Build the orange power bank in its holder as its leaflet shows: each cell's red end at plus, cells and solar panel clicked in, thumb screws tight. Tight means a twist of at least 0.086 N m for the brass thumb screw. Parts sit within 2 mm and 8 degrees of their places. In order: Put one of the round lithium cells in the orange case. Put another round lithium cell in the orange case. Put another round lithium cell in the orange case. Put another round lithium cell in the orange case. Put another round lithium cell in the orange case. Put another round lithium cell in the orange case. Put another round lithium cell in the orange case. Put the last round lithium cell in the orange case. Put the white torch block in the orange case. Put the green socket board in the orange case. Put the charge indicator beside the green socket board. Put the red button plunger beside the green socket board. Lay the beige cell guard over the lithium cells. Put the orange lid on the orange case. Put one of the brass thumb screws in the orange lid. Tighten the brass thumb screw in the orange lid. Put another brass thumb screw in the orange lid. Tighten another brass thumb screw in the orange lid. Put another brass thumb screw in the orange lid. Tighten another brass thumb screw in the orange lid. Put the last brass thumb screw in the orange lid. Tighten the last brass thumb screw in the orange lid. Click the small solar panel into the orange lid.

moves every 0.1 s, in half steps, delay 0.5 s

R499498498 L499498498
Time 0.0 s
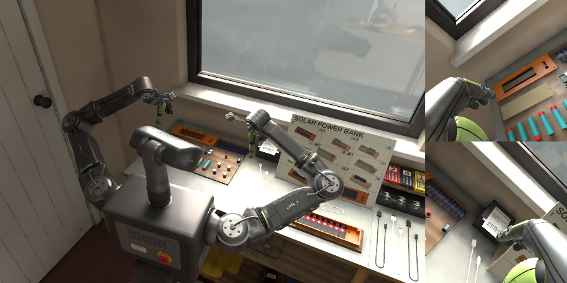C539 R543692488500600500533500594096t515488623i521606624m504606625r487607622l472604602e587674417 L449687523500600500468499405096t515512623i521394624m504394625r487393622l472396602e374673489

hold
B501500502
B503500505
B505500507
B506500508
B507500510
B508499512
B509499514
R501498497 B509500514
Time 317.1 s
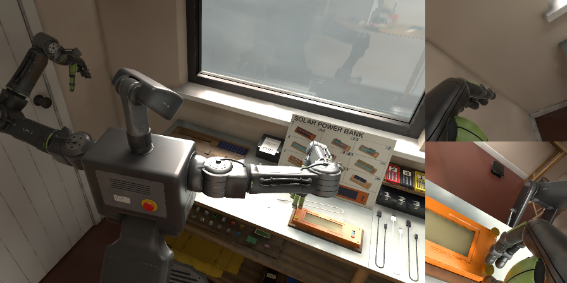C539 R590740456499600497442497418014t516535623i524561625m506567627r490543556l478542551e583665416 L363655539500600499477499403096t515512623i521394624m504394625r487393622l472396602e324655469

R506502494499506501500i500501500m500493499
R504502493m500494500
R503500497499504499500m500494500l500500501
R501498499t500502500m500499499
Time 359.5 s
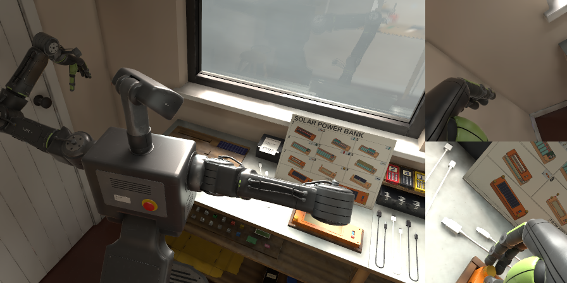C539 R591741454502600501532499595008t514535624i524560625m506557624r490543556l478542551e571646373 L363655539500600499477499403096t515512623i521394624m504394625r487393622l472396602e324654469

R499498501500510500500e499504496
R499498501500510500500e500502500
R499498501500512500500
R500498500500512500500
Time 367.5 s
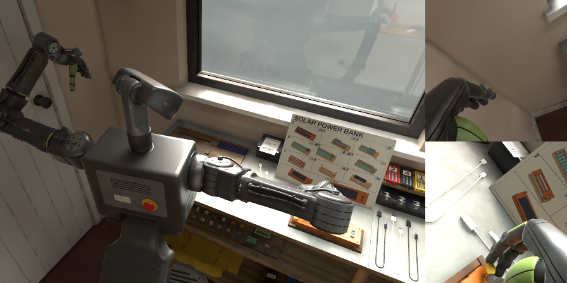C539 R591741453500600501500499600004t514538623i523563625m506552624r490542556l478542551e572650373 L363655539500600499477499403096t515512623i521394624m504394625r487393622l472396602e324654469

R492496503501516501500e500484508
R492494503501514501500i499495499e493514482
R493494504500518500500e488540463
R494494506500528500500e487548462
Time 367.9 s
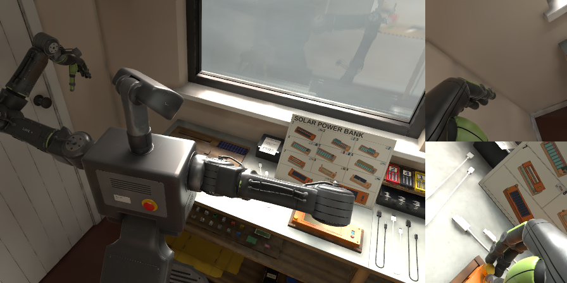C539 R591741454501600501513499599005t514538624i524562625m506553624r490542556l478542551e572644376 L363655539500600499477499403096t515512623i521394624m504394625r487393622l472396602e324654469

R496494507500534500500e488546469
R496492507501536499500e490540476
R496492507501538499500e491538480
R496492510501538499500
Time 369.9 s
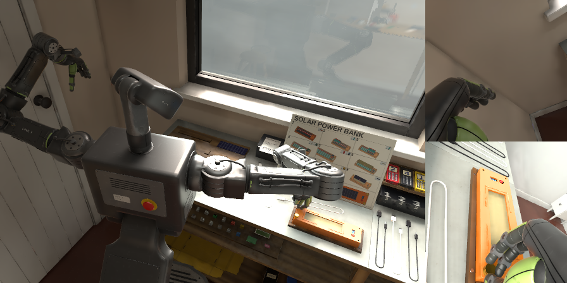C539 R589740456503600497554496416004t515539623i523564625m506554625r490542556l478542551e583662412 L362655540500600499477499403096t515512623i521394624m504394625r487393622l472396602e324654469

R506500500500500500500t503507498i499492498
R506502494t501503499i500496499m500499499
R506502494500498500500t500499500i500501500m500501500
R507502499500490500500t500498500i500503500m500503500
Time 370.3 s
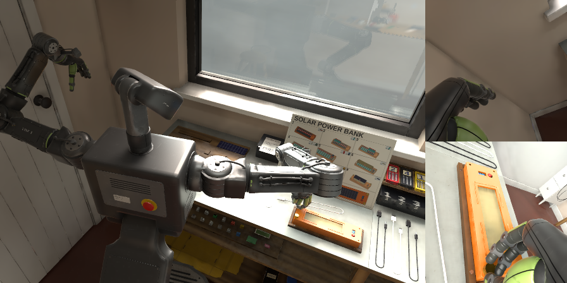C539 R589740456503600497551496414004t515539624i524564625m506554625r490542556l478542551e583662413 L362655539500600499477499403096t515512623i521394624m504394625r487393622l472396602e324654469

R506500500500452500500t501496500i500506500m500505500
R504500499500410500500t501493500i500506500m500512500r500498502l500499501
R506498497500390500500t501493500i500501500m501513501r500498506l501498505
R503498497500388500500i500496500m501510500r500500505l500499504
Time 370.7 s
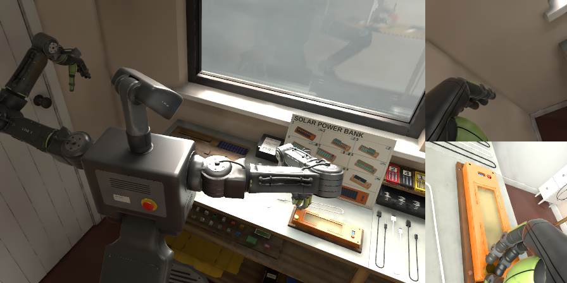C539 R589741455502600497551496414006t514538624i524563625m505554625r490542556l478542551e583662412 L362655539500600499477499403096t515512623i521394624m504394625r487393622l472396602e324654469

R500498497501388499500m501502500r500500504l500499503e466506383
R500496497501388499500m500498500r500500502l501498503
R500498494501388499500r500500502l501498503
R501498496501388499500r500500502e445488402
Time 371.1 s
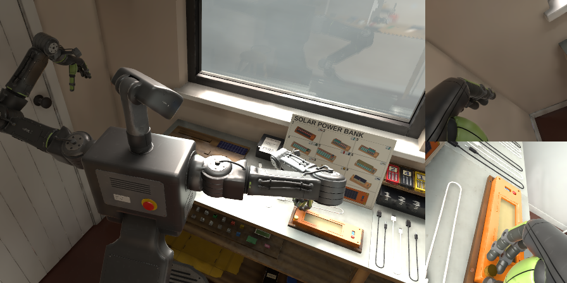C539 R590741455502600498589497454020t515531624i524569625m505564625r490541558l478541552e582663400 L363655540500600499477499403096t515512623i521394624m504394625r487393622l472396602e324654469

R503498497500396500500r500500502
R503498497500408500500r500500502l500501501
R503498500501424499500r500500502
R503496503503450500500l500501501
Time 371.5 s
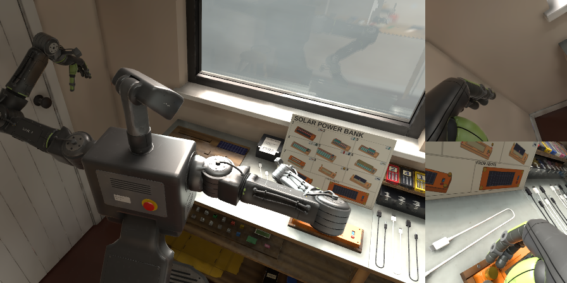C539 R590742454502600500594498534021t515529624i524564625m506565625r490541563l479538557e574663376 L363655539500600499477499403096t515512623i521394624m504394625r487393622l472396602e324654469

R503498503503470500500r500499501l500500501
R503498500500476500500
R500498500500478500500
R500500500500478500500
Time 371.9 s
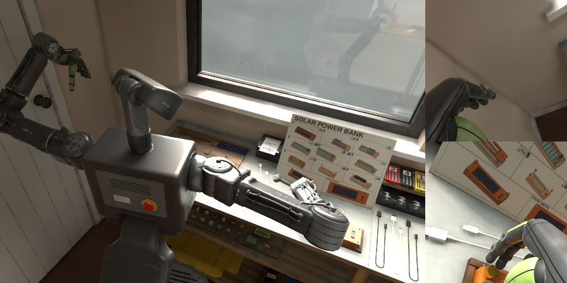C539 R590741454502600500550499587020t515529624i524564625m506565625r490541565l479539558e569655368 L363655539500600499477499403096t515512623i521394624m504394625r487393622l472396602e324654469

R501500501500478500500e509476523
R504500501499478499500
R504498501500478497500
R503498500500476500500
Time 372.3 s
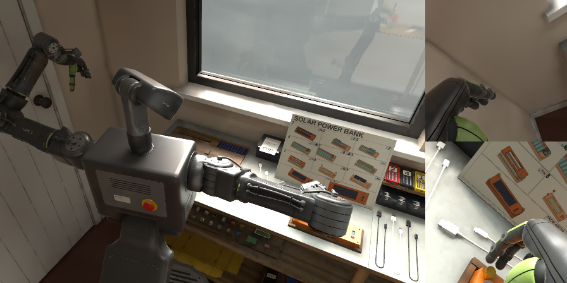C539 R591741454502600501531498595020t515529624i524564625m506565625r490540566l479539559e570648372 L363655539500600499477499403096t515512623i521394624m504394625r487393622l472396602e324654469

R503496500500464500500
R500496503499448499500
R499498504499440499500
R501500504500434500500
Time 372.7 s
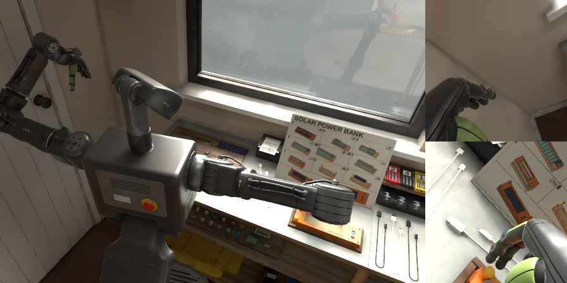C539 R591741454502600501515499599020t515529624i524564625m506565625r490540566l479539559e572646374 L363655540500600499477499403096t515512623i521394624m504394625r487393622l472396602e324654469

R501500504499414501500
R500498506499408499500
R501498504499440499500
hold
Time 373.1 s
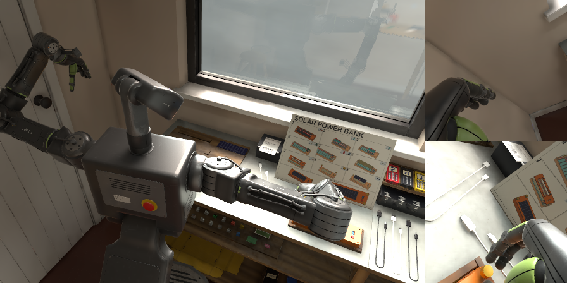C539 R591741454501600501480499598020t515529624i524564625m506565625r490540566l479539559e572656372 L363655539500600499477499403096t515512623i521394624m504394625r487393622l472396602e324654469

hold
hold
R499498499500500500500
Rt500504500i500495500m500496500
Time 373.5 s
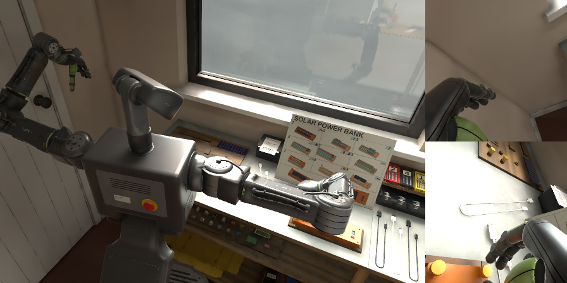C539 R592741455500600501431499573020t515529624i524564625m506565625r490540566l479539559e577661382 L363655540500600499477499403096t515512623i521394624m504394625r487393622l472396602e324654469

R496502496500502503500
R494504492499504504500i500495500m500495500
R496502493500504503500t500503500i500501499m500495500
R499500499500504500500t500503500i500501499m500495500
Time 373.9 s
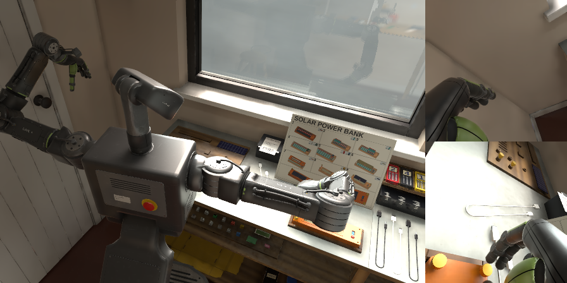C539 R591741455500600501430499572020t515529624i524564625m506565625r490540566l479539559e577661383 L363655539500600499477499403096t515512623i521394624m504394625r487393622l472396602e324654469

R500500500500504500500i500502500m500495500
R500500500500512500500t500499500m500499499
R500500497500546500500t500504499i499498500m500499499r500500499l500500499
R497498497500578500500t501505498m500499498r500500497l501500497
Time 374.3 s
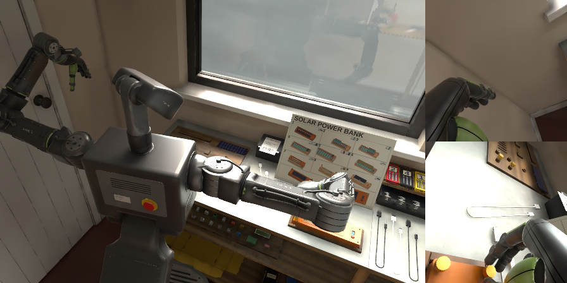C539 R591741454498600501432498573012t515533624i524561626m506559625r490540566l479539559e577661382 L363655539500600499477499403096t515512623i521394624m504394625r487393622l472396602e324654469

R497496497500586500500i499497499m500498499
R497498497500578500500t501505499m500497499r500500497l501501497
R497498500501564499500t502506498i500496499m500497499r500500497l501501497
R497496503501542499500t502507498m500497499r500500497
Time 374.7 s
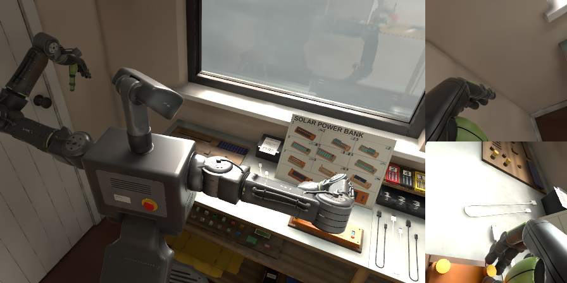C539 R591742454498600501444498583011t515534624i524562625m506557625r490540566l478539559e575660379 L363655540500600499477499403096t515512623i521394624m504394625r487393622l472396602e324654469

R497498503500526500500t502508498i499495499r500500497l500500498
R499498501500520500500m500496499r500500497l500500498
R500498500501518499500t502505499i499496499m500498500l500500498
R499498501501518501500r500501498l500501498e503474517
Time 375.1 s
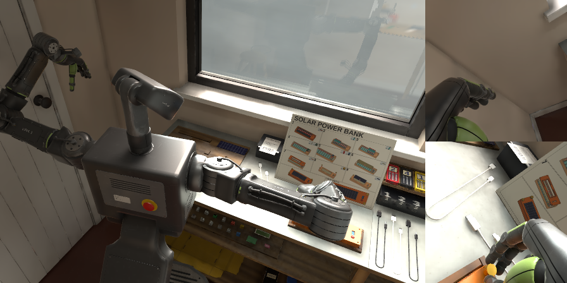C539 R591742453500600501499499600008t514536623i524562625m506556624r490540562l479540555e571652372 L363655539500600499477499403096t515512623i521394624m504394625r487393622l472396602e324654469

R496500501500518503500e500492503
R496498501500518500500m500499499r499501499
R499498501500518500500t502507498r499501499l500501499
R499498501500520500500t503508497i499496498m500497498
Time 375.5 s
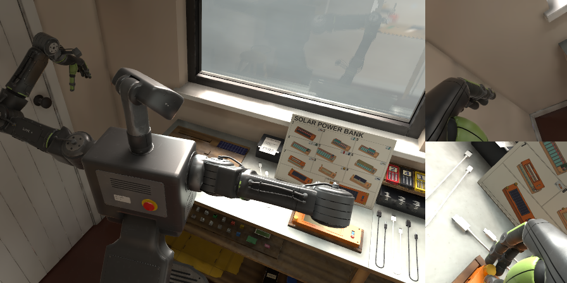C539 R591742453501600501516499599007t515536624i524561625m506555625r491540559l479540553e572645375 L363655539500600499477499403096t515512623i521394624m504394625r487393622l472396602e324654469

R499498501500520500500t503509497i499495498r500501499e493526479
R499498501500532500500r500502499
R497498503500550500500t502507498i499495499m500498499
R497498503500560500500t503508498m500497499
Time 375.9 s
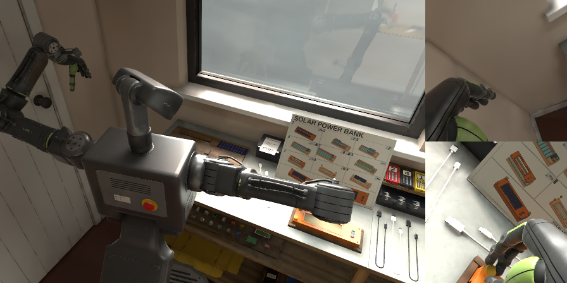C539 R591742453501600501529499596007t514536624i524561625m506555625r490541557l479541551e571645374 L363655539500600499477499403096t515512623i521394624m504394625r487393622l472396602e324654469

R497498503500572500500t503509497
R499498504500588500500i499495498
R499498504500598500500
R499498504499600499500
